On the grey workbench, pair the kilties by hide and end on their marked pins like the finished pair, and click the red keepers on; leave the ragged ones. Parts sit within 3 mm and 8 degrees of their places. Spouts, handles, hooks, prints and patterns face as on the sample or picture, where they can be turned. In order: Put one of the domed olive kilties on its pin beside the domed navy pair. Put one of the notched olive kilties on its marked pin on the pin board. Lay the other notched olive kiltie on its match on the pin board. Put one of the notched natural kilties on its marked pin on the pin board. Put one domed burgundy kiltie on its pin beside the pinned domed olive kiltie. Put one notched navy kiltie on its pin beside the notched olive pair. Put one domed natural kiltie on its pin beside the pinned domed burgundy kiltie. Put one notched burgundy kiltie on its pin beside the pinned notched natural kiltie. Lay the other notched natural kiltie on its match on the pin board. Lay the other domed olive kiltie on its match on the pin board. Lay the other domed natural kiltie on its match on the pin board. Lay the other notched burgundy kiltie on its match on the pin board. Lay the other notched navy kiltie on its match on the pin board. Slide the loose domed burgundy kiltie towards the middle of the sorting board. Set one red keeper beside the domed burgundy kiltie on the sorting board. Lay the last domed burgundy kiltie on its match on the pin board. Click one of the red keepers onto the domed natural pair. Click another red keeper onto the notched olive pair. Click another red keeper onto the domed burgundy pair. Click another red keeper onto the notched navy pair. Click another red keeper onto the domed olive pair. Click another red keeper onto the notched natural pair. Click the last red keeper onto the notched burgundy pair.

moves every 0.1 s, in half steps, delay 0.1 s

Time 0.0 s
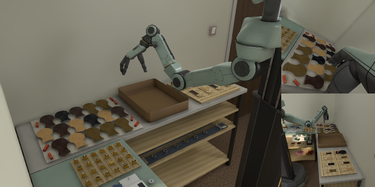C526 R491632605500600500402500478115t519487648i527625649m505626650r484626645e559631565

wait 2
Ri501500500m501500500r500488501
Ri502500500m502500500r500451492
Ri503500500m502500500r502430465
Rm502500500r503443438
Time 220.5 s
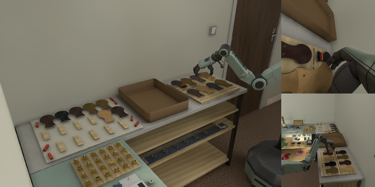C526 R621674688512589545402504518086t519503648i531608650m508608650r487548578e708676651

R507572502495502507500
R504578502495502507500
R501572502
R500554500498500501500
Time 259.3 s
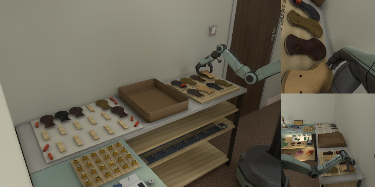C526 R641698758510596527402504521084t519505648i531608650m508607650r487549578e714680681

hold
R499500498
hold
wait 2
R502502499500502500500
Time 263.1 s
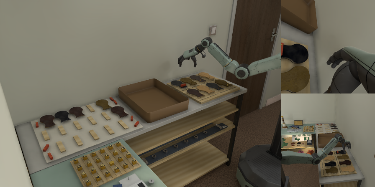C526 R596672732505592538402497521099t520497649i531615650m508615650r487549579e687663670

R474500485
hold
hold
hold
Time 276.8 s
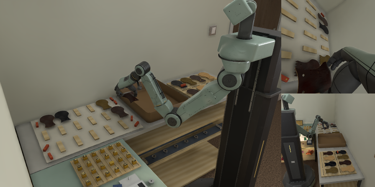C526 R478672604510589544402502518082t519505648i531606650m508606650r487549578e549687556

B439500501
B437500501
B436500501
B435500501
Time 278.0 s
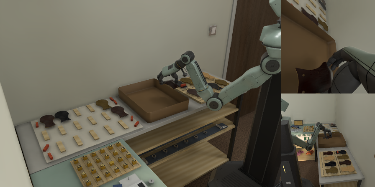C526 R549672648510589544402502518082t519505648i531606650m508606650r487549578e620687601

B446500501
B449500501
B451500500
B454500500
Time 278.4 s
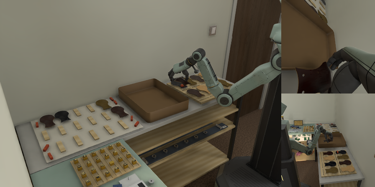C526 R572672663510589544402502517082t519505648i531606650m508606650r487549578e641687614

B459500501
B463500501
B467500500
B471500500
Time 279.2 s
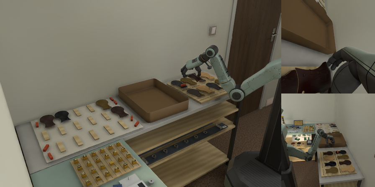C526 R595672678509589544401502517082t519505648i531606650m508606650r487549578e666687630

B495500500
hold
hold
R508516488
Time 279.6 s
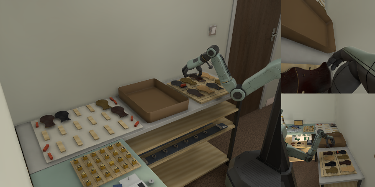C526 R597672679509589544401502517082t519505648i531606650m508606650r487549578e669687632

R519534479498502501500
R518558481497502503500
R511576488494502502500
R506582495494504502500
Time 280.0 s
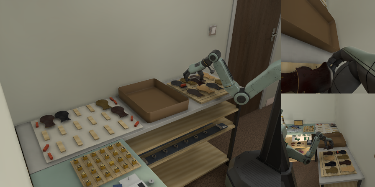C526 R600682675509590542402501518082t519505648i531606650m508606650r487549578e674692628

R502576499
R500558500
R500538497
R500520497
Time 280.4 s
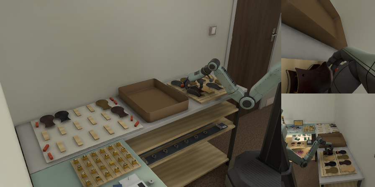C526 R601697675509591540402501520082t519505648i531606650m508606650r487549578e684699624

R500506500
hold
hold
R503500500
R503504500
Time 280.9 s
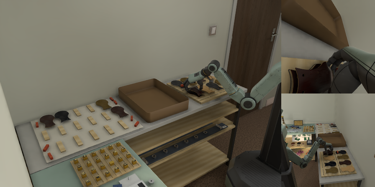C526 R600698675509591540402501520082t519505648i531606650m508606650r487549578e685700623

R503508500
R500510500
R500510500
R500510500
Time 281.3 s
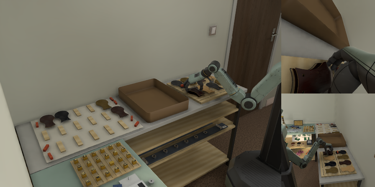C526 R601700675509591540402501519082t519505648i531606650m508606650r487549578e686701623

R500506500
hold
hold
hold
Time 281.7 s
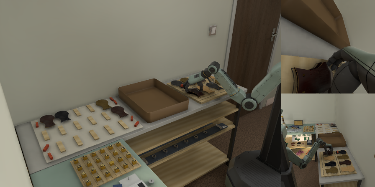C526 R601701675509591540402501519082t519505648i531606650m508606650r487549578e687701623

R500502500498502501500t500501500i500499500
R498502501498502504500
R498504501498500504500t500499500i500501500
R498504501498500504500m500501500
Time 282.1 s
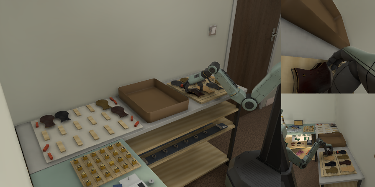C526 R601701675508592540402500520082t519505648i531606650m508606650r487549578e688701623

R498504501498502504500t500499500i500502500m500502500
R498502501500502503500t500499500m500502500
R498498501t500498500i500503500m500503500
R500494500t501494500i500506500m500507500
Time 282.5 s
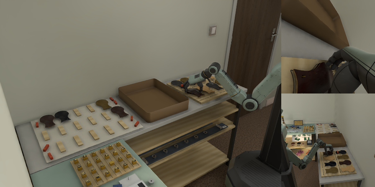C526 R600702675505592539402497521088t519502648i531609650m508607650r487549578e689702622

R500482500i500506500r500500501
R500466500t501500500i500501500m500501500
R499446498500498500500t500500501i500501500m500502500r500500501
R493428492500494500500r500500501
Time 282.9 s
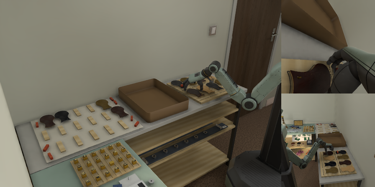C526 R600698675505592539402497521098t520497648i531615650m508613650r487549579e687701623

R483418478500492500500t500499500i500501500
R470420460500490500500
R457434442500488500500
R448452431499488498500
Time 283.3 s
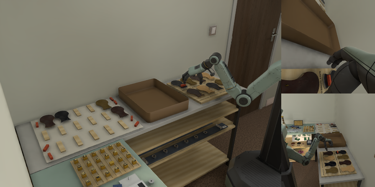C526 R596681670502592539401496515099t519497649i531616650m508615650r487549580e676694626

R445468424499490498500
R442478421500490500500
R441488419500488500500
R441494419498488501500
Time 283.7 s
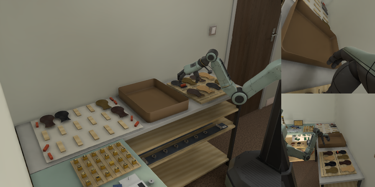C526 R584673653500592539400497507100t519497648i531616650m508615650r487549580e665687620

R441498419498488501500
R439498420500488503500
R440500422500488503500
R445500424500488500500
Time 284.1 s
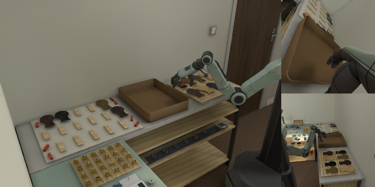C526 R572672637497592539400497499100t519497648i531616650m508615650r487549580e659683612

R455500439500492500500
R466498455500494503500
R483500478
hold
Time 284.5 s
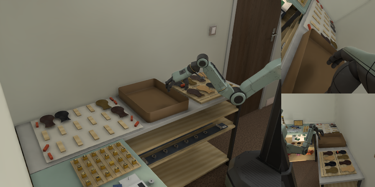C526 R560672621494592539400497491100t520497648i531616650m508615650r487549580e654679605

hold
hold
hold
hold
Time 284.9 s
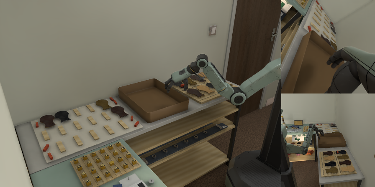C526 R560672620493592538401496491100t520497648i531616650m508615650r487549580e654679605

B502500500
B507500500
B515500499
R497502497 B524500498
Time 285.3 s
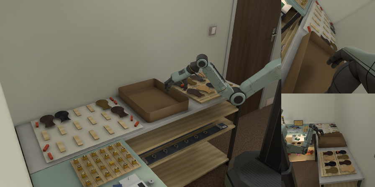C526 R558672619493592538401496491100t520497648i531616650m508615650r487549580e653679604

B532500498
B539500497
B545500496
B550500496
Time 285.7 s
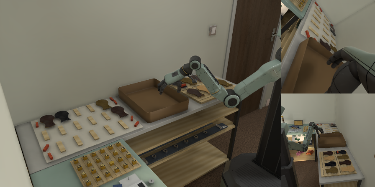C526 R545672612493592538400496491100t520497648i531616650m508615650r487549580e642679597

B554500496
B558500495
B560500495
B560500496
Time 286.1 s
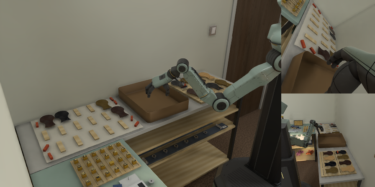C526 R524672601493592538400496492100t520497648i531616650m508615650r487549580e622679585

B560500496
B559500495
B556500495
B552500496
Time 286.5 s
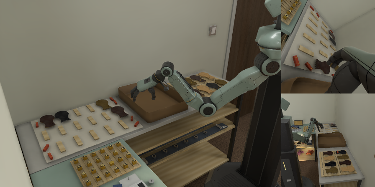C526 R502672589494592539400496494100t520497648i531616650m508615650r487549580e599679572

B548500497
B542500497
B535500497
B528500497
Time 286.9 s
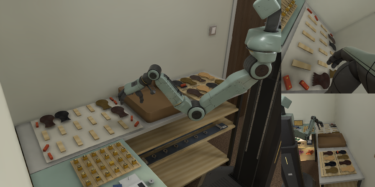C526 R484672581495592539400496495100t520497648i531616650m508615650r487549580e580679562

B521500498
B512500499
B505500500
B505500501
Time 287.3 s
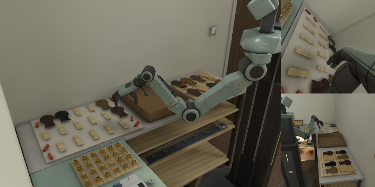C526 R477672578495592539400496495100t520497648i531616650m508615650r487549580e572679558

B512500502
B521500502
B529500501
B536500501
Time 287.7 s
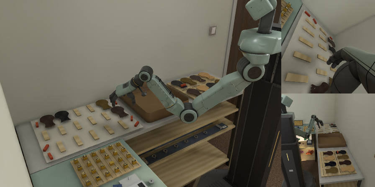C526 R472672574494592539400496495100t520497648i531616650m508615650r487549580e567679555

B543500501
B548500501
B552500501
B556500501
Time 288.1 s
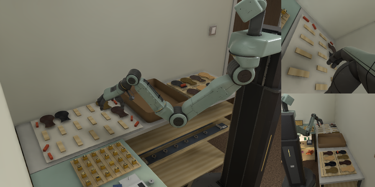C526 R455672563494592539400496495100t520497648i531616650m508615650r487549580e551679545

B559500501
B560500501
B561500501
B560500501
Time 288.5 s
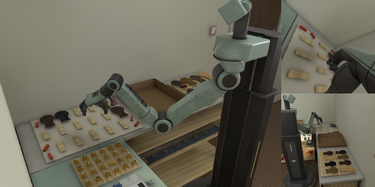C526 R432672549494592539400496494100t520497648i531616650m508615650r487549580e529679531

B557500502
B554500502
B550500501
B544500501
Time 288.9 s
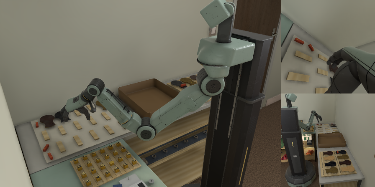C526 R410672535494592539400496494100t520497648i531616650m508615650r487549580e507679518

B538500501
B531500501
B523500500
B515500500
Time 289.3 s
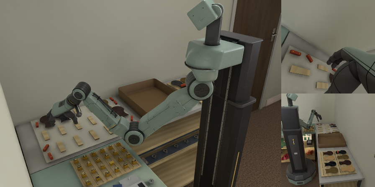C526 R398672527494592539400496494100t520497648i531616650m508615650r487549580e492679508

B508500500
B502500497
B499500489
B499500478
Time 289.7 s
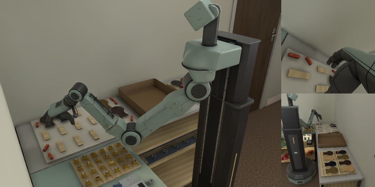C526 R394672526494592539400496494100t520497648i531616650m508615650r487549580e488679506

R500500503 B500500468
B501500459
R500500503 B500500452
B500500446
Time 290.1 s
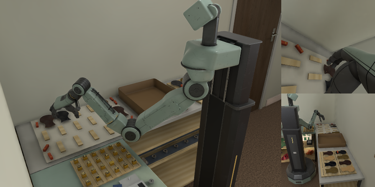C526 R396672543498592539400496503100t520497648i531616650m508615650r487549580e488679515

B500500442
R501500502 B500500439
B500500438
B500500438
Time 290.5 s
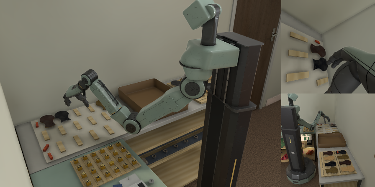C526 R406672580506592539403496523100t520497648i531616650m508615650r487549580e490679532

B500500441
B500500446
B500500452
B500500459
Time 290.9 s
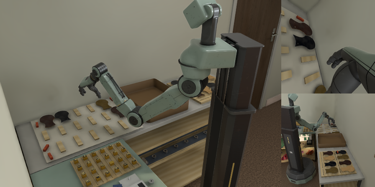C526 R421672610512592537408496540100t520497648i531616650m508615650r487549580e495679548

R499500498 B500500467
B500500476
R499498496 B500500487
R498498494
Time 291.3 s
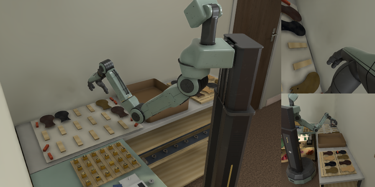C526 R431672624516592535413496548100t520497648i531616650m508615650r487549580e500679557

R497500497
hold
hold
R475500493500496500500
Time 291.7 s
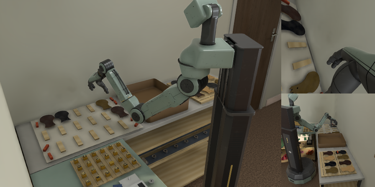C526 R430672624516592536413496549100t520497648i531616650m508615650r487549580e500679557

R449500483500492500500
R427500476500490500500
R413500472500488500500
R406498470501488502500
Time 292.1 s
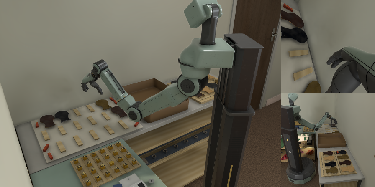C526 R420672621514592536410497544100t520497648i531616650m508615650r487549580e495676556

R404500469501488502500
R404500469501486502500
R406498470500486503500
R406498470500486503500
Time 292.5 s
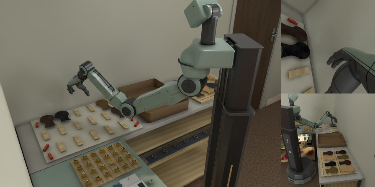C526 R396672613511592538406497534100t520497648i531616650m508615650r487549580e486667553

R406500470500486503500
R409500471500486503500
R413500472500488503500
R428498478500490503500
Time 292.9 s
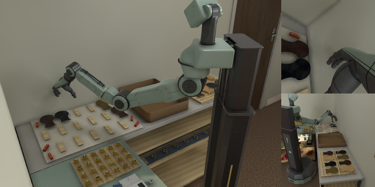C526 R376672606507592538403497525100t520497648i531616650m508615650r487549580e476654550

R445498482500490503500
R469498492
R490500498
hold
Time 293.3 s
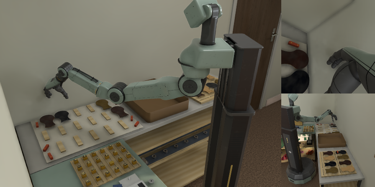C526 R366672603505592538402497520100t520497648i531616650m508615650r487549580e471641549

hold
hold
hold
R501500502
hold
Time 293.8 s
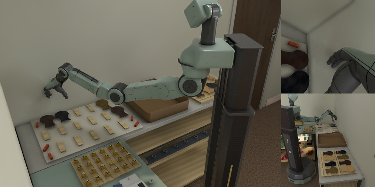C526 R366672603504592538402496520100t520497648i531616650m508615650r487549580e471642549

hold
hold
R501526502
R500556503
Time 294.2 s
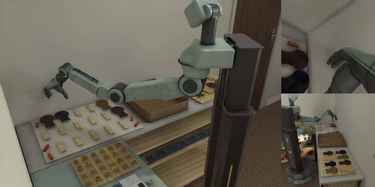C526 R366672603504592538402496520100t520497648i531616650m508615650r487549580e471642549

R498582501
R498592501
R500598500
R500590500503500500500
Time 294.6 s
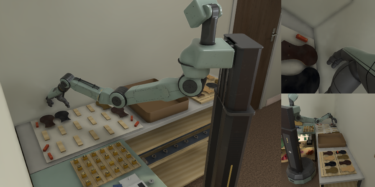C526 R366691604505592538402497520100t520497648i531616650m508615650r487549580e473648549

R500570500
R499546498
R500522500
R502506499
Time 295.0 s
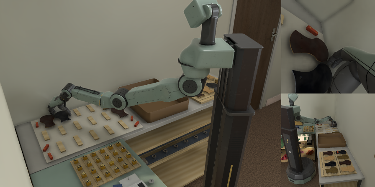C526 R366705604505592539402497520100t520497648i531616650m508615650r487549580e473650548

hold
hold
R499502498497500500500t500503500i500498500m500498500
Rt500506500i500494500m500495500
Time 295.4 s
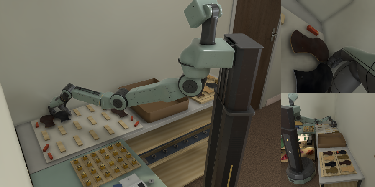C526 R366705604505592539402496520100t519497648i530616650m508615650r487549580e474651548

Rt500506500
Rt500502500i500499500m500499500
Rt501506501i500497501m500498500r500500499
Rt501510501i500495501m500496500r500500496
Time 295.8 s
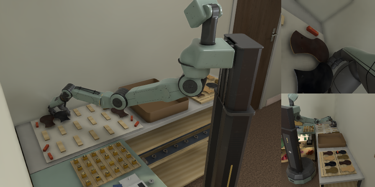C526 R366705604504592538402496520091t519501648i530612650m508611650r487549580e474650548

Rt501509501
Ri500494500r500500496
Ri500493500m500498500r500500497
Rt501506500r500500497
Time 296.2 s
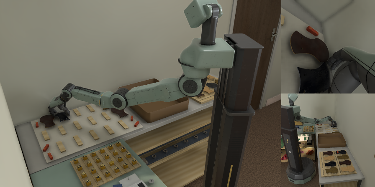C526 R366705604504592538402496520084t519506649i530610650m508607650r487549575e473650548

R500502500t501504500i500497500r500501497
R500500500t501502500r500501497
R500496500r500501499
R500488500r500500501
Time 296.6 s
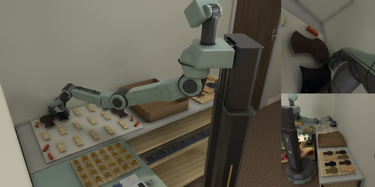C526 R366705603505592538402497520081t519508649i530609650m508606650r487550571e473650548

R501476502t500501500r500500503
R501454502500502500500t500500499r500499503
R503434503500504500500m500501500r500499503
R512416505502508499500t500501500r500499503
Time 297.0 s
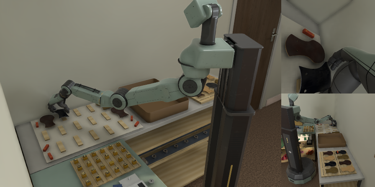C526 R366698604505592538402496521082t519506648i530608650m508606650r487549574e473650548

R529412512502514496500
R548420522502516496500r500500502
R564434532502516496500
R578452538502516496500t500501500
